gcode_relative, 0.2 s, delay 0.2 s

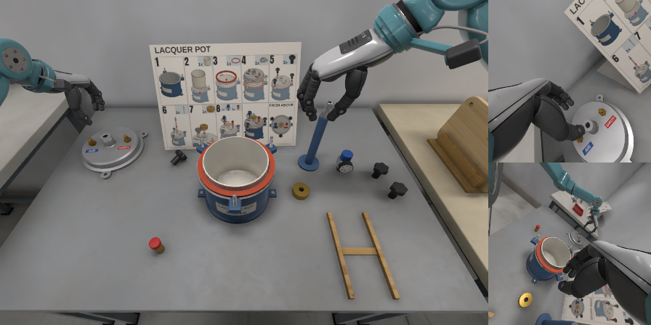R 502 -143 1032, 0 0 -100, 18 98 0, 18, tips 15 30 124, 21 63 125, 4 63 125. L 661 404 912, -1 0 -100, -100 3 1, 45, tips 15 -17 124, 21 -77 125, 4 -77 125. Base. Head 0 50. Camera 176 0 1284, 64 0 -77, 0 -100 0

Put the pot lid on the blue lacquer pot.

T2 G91 G1 X0.7 Y1.4 Z-19.7 A-0.2 B0.2 C0.5 S45.8
